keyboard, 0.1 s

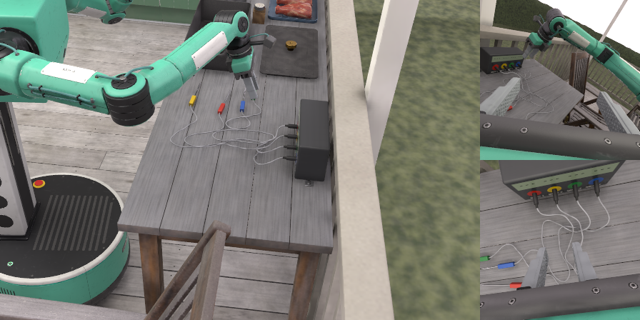R 82 863 1356, 35 94 -3, -10 0 -99, 35. L -201 726 1698, 40 8 -91, -88 -25 -41, 110. Base. Camera 1054, 3 64 77, 100 -5 0

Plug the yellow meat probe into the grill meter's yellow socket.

R> a2 r2 w1
